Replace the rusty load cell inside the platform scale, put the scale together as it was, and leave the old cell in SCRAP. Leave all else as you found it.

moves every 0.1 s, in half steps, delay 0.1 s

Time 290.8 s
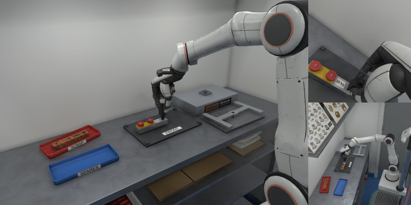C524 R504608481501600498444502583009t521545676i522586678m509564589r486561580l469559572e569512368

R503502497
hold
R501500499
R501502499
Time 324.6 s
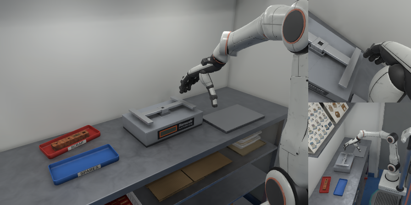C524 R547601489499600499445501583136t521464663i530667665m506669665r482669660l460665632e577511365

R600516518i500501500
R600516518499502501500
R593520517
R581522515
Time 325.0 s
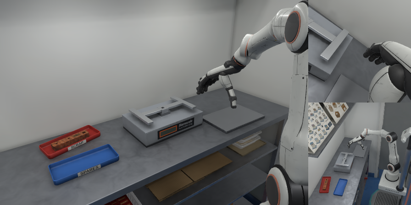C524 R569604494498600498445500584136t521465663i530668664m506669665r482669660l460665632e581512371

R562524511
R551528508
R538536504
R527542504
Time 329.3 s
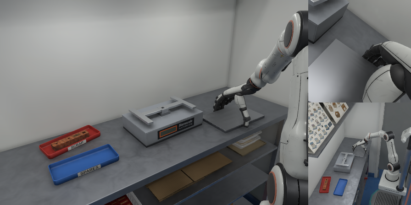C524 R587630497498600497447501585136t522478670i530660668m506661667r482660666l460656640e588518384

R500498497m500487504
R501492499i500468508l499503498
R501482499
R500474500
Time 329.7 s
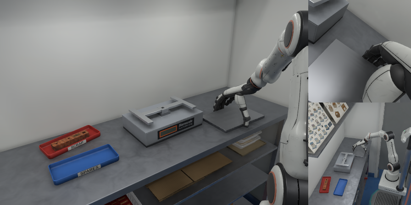C524 R588629497497600497447501585136t522479670i530660669m506661669r482660666l461652643e588518383

R499470499
R499474499
hold
hold
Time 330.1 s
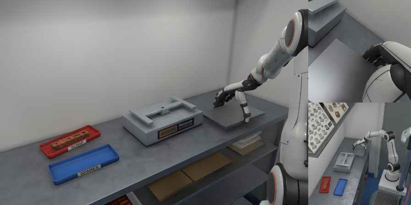C524 R587624497497600497447501585136t523479671i530660669m506661669r482661666l461653642e588517382

Rt498551504i499467508r501493502
hold
R500484497
R500468497t498549504i500465509
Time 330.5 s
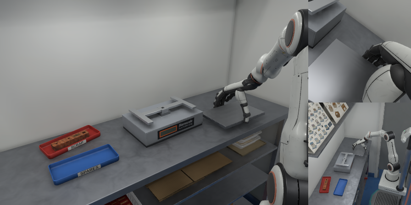C524 R587624497497600497447501585136t523480672i529661669m506662669r482661666l461653642e588517382

R500452497
R500448497
R494446497
R490444496t497549504
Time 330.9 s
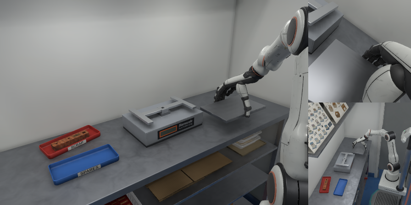C524 R587615497497600497447501585136t523480672i530661669m506662669r482661666l460653642e587516379

R473442493500498500500
R452440489
R426448483
R411466479500498500500t497548504i500464508r501491503
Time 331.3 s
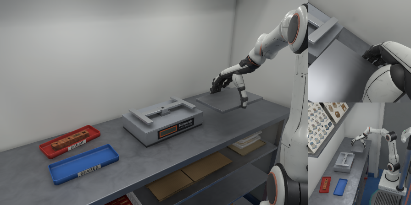C524 R580603495497600497447501585136t522480672i530661669m506662669r482661666l460653642e584514374

R400480476
R397488476500498500500
R397490476501498501500
R397492476501498501500
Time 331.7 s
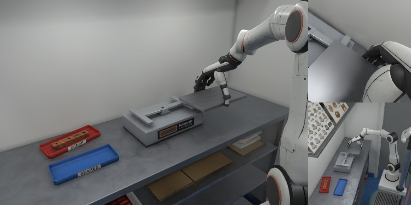C524 R558600491498600497446501584136t521480672i530661669m506662669r483661666l460653642e579512367

R400492476501498501500
R397490476501496501500
R398490478
R398492478
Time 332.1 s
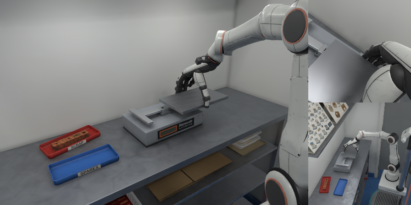C524 R538599486498600498445501583136t521480672i530661669m506662669r483661666l460653642e576511363

R400492476500498503500t498547504i499463508m500487502r500490504
R407492478
R421494480501498501500
R436496485r501488504
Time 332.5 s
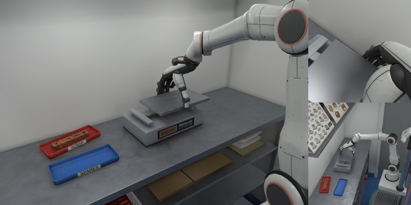C524 R514598481498600497444501583136t521480672i530661669m506662669r482661666l460653642e573511363

R452500489
R459506490500498503500
R472510492
R487512496
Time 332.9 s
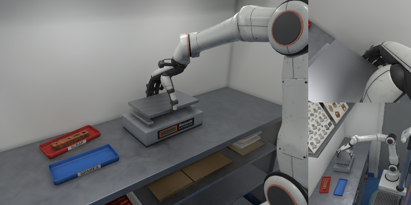C524 R503600479498600497443501582136t521480672i530661669m506662669r482661666l460653642e570511364

R501510499
R504504499500500500500t497546504i499462508
hold
hold
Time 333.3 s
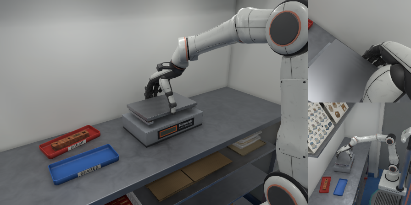C524 R502602478498600497443501582136t521480672i530661669m506662669r482661666l460653642e570511365

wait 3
R504494499
hold
Rt498545504i499461508r500487504
R501496499
hold
hold
R501498499
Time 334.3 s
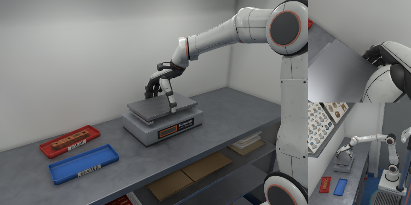C524 R502602479498600497443501582136t522480672i529661669m506661669r482661667l460653642e570511365

R503502497500500497500
R503506497
R501504499t497544504i500460509m501488502r501487504
R501502499
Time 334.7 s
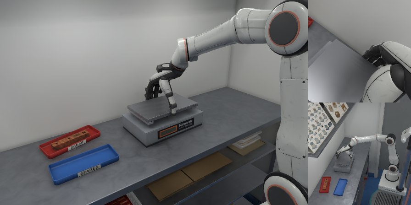C524 R503604478499600497443502582136t522479672i529661669m506661669r482661667l460653642e570512365

hold
R501498499
R501498499
R501500499
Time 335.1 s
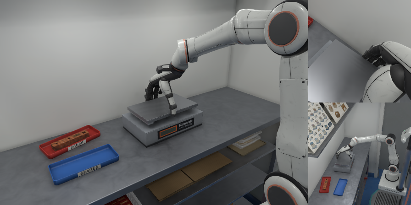C524 R502604479499600497443502582136t522479672i530660669m506661669r482661667l460653642e569512366

R501500499
R501502499
R503502497
R503502497
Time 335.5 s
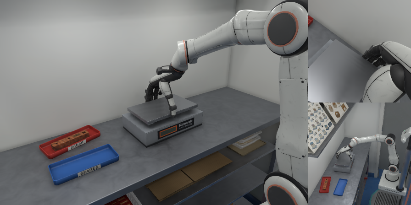C524 R502605479499600497443502582136t522479672i530660669m506661669r482661667l460653642e569512366

R501500499
R501500499
R501500499
R501500499
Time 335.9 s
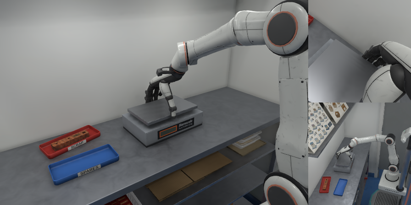C524 R502607478499600497443502582136t522479672i530660669m506661669r482661667l460653642e569512366

R501500499
R503502497i499459508r501486505
hold
R501496499
Rm500489502r501485505
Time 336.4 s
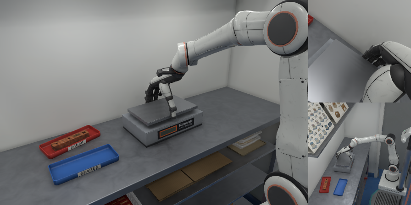C524 R502607479499600498443501582136t522479672i530660669m506661669r483661667l460653642e569512366

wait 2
Rt498544504r500487504
hold
R503498497t499529505i499473507m500493501r500492503l500501499
Rt499507501i500494502m500498500r500498501l500501500
Rt500499500i500501500m500501500r500501500
